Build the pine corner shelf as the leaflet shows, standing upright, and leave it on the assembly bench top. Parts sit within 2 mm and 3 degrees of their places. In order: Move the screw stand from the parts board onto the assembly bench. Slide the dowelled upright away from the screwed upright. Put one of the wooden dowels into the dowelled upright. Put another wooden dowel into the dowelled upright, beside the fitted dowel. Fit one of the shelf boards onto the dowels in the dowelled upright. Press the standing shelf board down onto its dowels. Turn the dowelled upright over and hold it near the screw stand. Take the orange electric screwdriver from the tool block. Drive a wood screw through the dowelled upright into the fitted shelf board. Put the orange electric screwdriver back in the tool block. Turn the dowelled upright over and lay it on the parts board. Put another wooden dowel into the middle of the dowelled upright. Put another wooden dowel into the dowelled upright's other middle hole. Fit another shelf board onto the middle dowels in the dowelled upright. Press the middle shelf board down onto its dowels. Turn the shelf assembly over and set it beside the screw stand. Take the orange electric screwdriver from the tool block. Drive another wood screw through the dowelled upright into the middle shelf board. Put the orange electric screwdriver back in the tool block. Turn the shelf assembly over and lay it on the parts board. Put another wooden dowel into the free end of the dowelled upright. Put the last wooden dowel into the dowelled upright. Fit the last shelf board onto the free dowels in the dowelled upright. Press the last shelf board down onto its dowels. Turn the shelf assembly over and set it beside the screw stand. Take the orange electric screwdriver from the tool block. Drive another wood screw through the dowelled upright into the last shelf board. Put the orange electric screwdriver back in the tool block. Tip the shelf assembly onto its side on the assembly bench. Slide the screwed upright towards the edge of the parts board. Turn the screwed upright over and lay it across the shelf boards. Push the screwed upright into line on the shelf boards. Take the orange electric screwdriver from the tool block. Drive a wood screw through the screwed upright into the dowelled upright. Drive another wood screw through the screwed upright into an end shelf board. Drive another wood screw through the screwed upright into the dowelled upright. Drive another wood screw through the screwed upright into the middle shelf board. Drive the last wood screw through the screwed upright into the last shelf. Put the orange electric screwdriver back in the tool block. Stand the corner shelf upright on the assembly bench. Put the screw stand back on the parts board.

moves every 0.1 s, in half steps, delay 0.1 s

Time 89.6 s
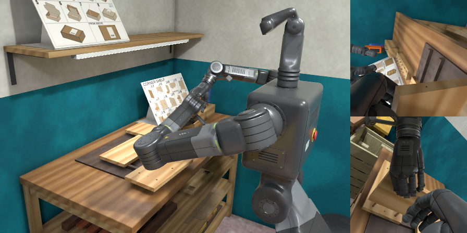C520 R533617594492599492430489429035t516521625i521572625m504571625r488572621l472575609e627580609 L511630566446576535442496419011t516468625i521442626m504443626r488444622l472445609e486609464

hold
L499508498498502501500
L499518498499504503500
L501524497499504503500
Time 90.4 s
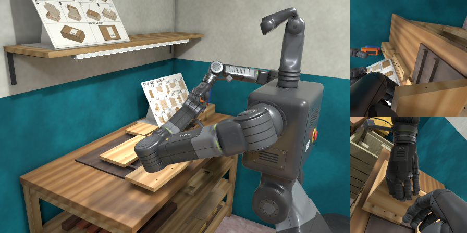C520 R533617594492599492430489429035t516521625i521572625m504571625r488572621l472575609e627580609 L511634566446576536440495420011t515469625i522443626m504443625r488444621l472445609e486610464

hold
L499498498500500500500
Lt501479493
hold
hold
L501498497
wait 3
Lt501480493i499511496
L499502498t500490497i499505498m500503498r500501500
R501498496 L499506498499500498500t500501500i500499500m500499500r500499500
Ll500499500
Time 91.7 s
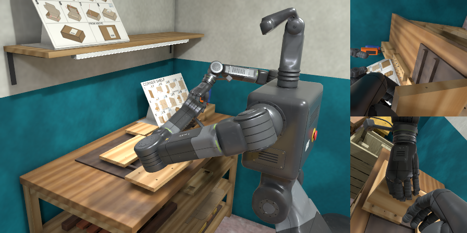C520 R533617594492599492430489429035t516521625i521572625m504571625r488572621l472575609e627580609 L511634566446576536440495420011t515469625i522443626m504443625r487444621l472445609e486610464

Lt500501500i500498500m500498500r500498500l500498500
Lt500501500i500498500m500498500r500497500l500497500
L497498499499500498500t500503500i500497500m500496500r500496500l500496500
L496498499496500493500t500507499i500491500m500490500r500489500l500490500
